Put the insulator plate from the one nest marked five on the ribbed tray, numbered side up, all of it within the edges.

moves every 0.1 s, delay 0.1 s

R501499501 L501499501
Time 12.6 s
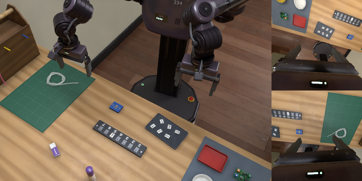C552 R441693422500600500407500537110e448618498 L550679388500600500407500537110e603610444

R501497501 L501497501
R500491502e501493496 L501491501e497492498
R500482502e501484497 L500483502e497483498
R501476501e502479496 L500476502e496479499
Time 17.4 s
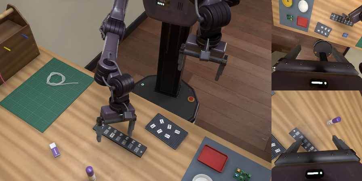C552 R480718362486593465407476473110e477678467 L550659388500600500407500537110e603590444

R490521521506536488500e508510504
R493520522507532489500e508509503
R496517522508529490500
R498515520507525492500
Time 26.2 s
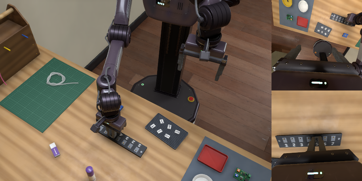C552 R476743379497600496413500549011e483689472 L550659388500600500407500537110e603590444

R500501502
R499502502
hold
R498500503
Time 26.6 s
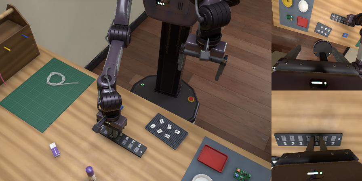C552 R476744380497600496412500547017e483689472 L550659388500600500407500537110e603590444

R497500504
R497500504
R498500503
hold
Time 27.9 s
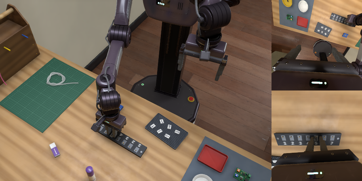C552 R475743380498600496412500547018e483690473 L550659388500600500407500537110e603590444

R499499503
hold
hold
R498499500500499500500
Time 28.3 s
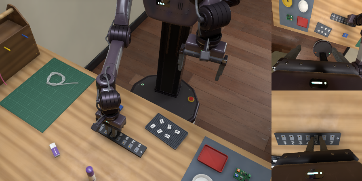C552 R475743380498600496412500547018e483690473 L550659388500600500407500537110e603590444

R497499498
R496500498500499500500
R496500498
R498501500
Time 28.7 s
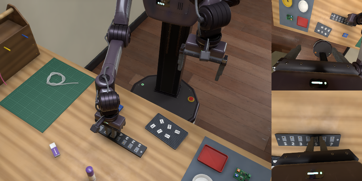C552 R475743379498600496411500546018e482688471 L550659388500600500407500537110e603590444

R499502501
R499502502
hold
R499500503
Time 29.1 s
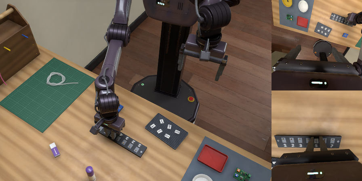C552 R474744378498600496411500546018e482687471 L550659388500600500407500537110e603590444

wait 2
R499500503500502500500
R499499503500505500500
R499499503500506500500
R499499503500505501500
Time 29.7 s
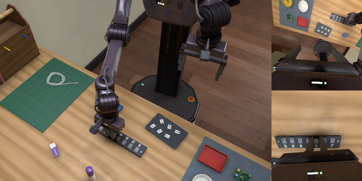C552 R474744378498600496413500549018e482687471 L550659388500600500407500537110e603590444

R499499503500503501500
R499499503500501500500
hold
R499499503500500500496
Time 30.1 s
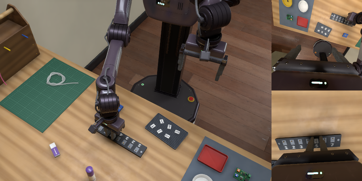C552 R474744378497600496415500553018e482687471 L550659388500600500407500537110e603590444

hold
hold
hold
hold
hold
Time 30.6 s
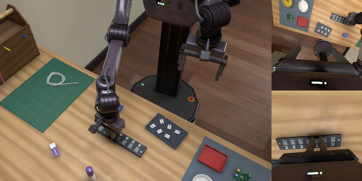C552 R475744378498600495415500553015e482687471 L550660388500600500407500537110e603590444

hold
R499499503
R499499503500500500496
hold
R498499503500500501496
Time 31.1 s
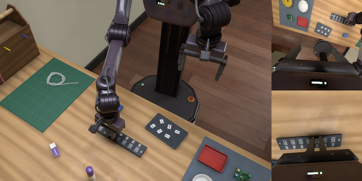C552 R475744378498600495415501553014e483687471 L550659388500600500407500537110e603590444

hold
hold
R499499503
R499499502501501500500
hold
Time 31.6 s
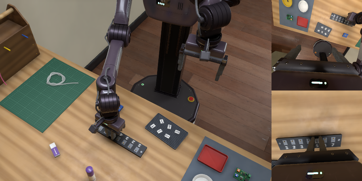C552 R475744378497600495415500553014e483688471 L550659388500600500407500537110e603590444

R500499502
hold
R500498502
R500497502
R500496502
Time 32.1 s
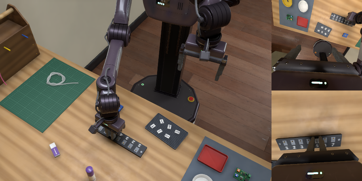C552 R475744378497600496416500554014e483686470 L550659388500600500407500537110e603590444

R500495502
R500495502
R500494502
R500493502
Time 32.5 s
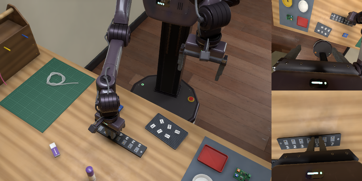C552 R475743378497600496416500554014e483686470 L550659388500600500407500537110e603590444

R500495502
hold
hold
hold
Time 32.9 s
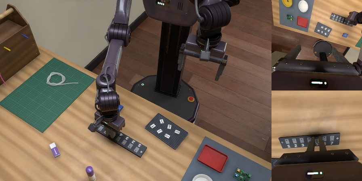C552 R475741378497600496416500554014e483686470 L550659388500600500407500537110e603590444

hold
Re496493496
Re493488494
Re491484493
R500498502e491481492
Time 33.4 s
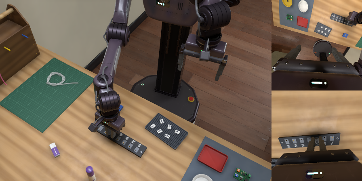C552 R475741378497600496416499554014e482685470 L550659388500600500407500537110e603590444

Re492479491
Re492477491
Re494475490
Re495472490
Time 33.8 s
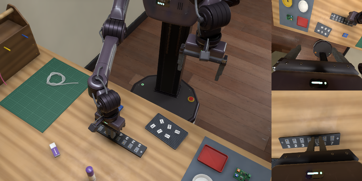C552 R475741378497600496416500554014e478678467 L550659388500600500407500537110e603590444

R501498503500499500500e498474491
R504497504499497500500e500485495
R509496506499495500500e501497499
R514496507500492500500e503504501
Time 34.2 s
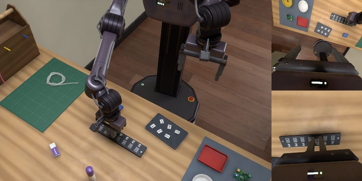C552 R476741378497600495414500551014e477669463 L550659388500600500407500537110e603590444

R519497508500489499500e505505501
R525497508499486499500
R528497509499484500500
R529498510499483500500
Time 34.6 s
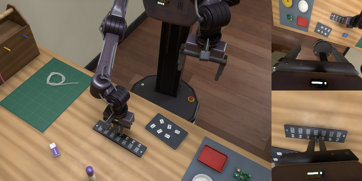C552 R485740380498600494406501535014e479672464 L550659388500600500407500537110e603590444

R528498509499483500500
R528499509500483500500
R529499509500483500500
R529500509499484500500
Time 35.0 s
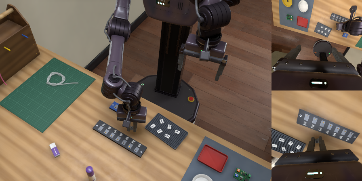C552 R498739383500600492400500509014e483676465 L550659388500600500407500537110e603590444

R528500509499484500500
R528500510499483500500
R528501510499483499500
R528501509500484499500
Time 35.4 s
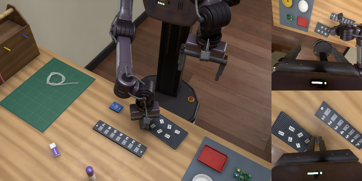C552 R511740386502600491401500484014e487679466 L550659388500600500407500537110e603590444

R526502508500484500500
R523503508499486500500
R519503507499489500500
R513502505499492500500
